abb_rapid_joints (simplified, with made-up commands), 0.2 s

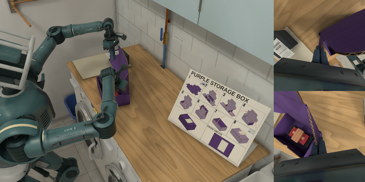R joints 95 6 -85 84 -108 67 39, 526 128 138, 43 40 -81, 68 -73 0, 2. L joints 121 52 -114 68 -71 94 -27, 534 401 185, 6 -5 -100, -66 -75 0, 2. Torso joints 340. Base. Camera 273 -947 980, 23 76 -61, 96 -29 0
T_ROB_R: MoveAbsJ [94.8,6.2,-84.7,84.4,-107.6,67.5,39.0], v10, fine, tool0;
T_ROB_R: g_MoveTo 2.0;
T_ROB_L: MoveAbsJ [121.5,52.0,-114.5,68.5,-71.1,93.9,-27.3], v10, fine, tool0;
T_ROB_L: g_MoveTo 2.0;
Set_torso [339.6];
Set_base [0.0,0.0,0.0];

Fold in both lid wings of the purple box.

T_ROB_R: MoveAbsJ [96.7,-1.5,-86.6,82.3,-114.9,76.6,63.1], v200, fine, tool0;
T_ROB_R: g_MoveTo 0.0;
T_ROB_L: MoveAbsJ [123.3,52.7,-116.1,73.0,-71.1,92.9,-4.6], v100, fine, tool0;
T_ROB_L: g_MoveTo 0.0;
